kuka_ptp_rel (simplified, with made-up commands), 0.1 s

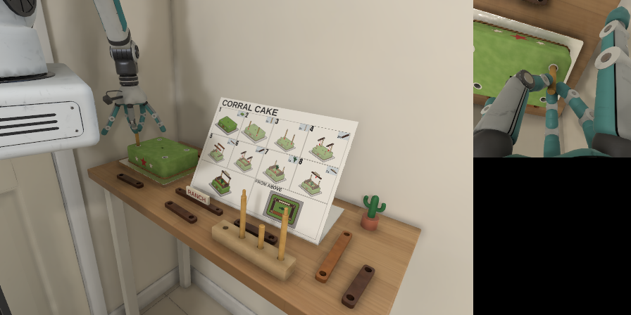R joints -60 50 93 -3 37 -6, 355 492 956, 2 -2 -100, 38 92 -1, 8, tips 0 -12 146, 97 -31 142, 7 10 147, -7 9 147, -94 -31 143. Torso joints 841. Base. Camera 118 -485 1257, 52 76 -39, 83 -55 3

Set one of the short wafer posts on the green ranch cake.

PTP_REL {A1 0.00, A2 0.41, A3 -0.14, A4 -0.03, A5 -0.26, A6 0.03}
GRIP(0.0)
SET_thumb({thumb_x 0.0, thumb_y -2.3, thumb_z 0.9})
SET_index({index_x -2.1, index_y 0.9, index_z 1.7})
SET_middle({middle_x 2.2, middle_y 1.4, middle_z 0.8})
SET_ring({ring_x -1.8, ring_y 2.6, ring_z 1.6})
